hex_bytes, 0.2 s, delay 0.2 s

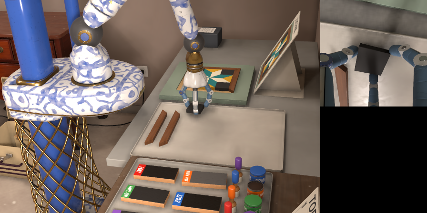R 87 764 1441, 1 100 -1, 80 -1 -59, 62, tips 0 -38 147, 34 20 147, -34 20 147. Base. Camera 1594, -3 46 88, 100 7 0

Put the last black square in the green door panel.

8E96EE7497FF8027D4AAD800800800800800800800800800800800800
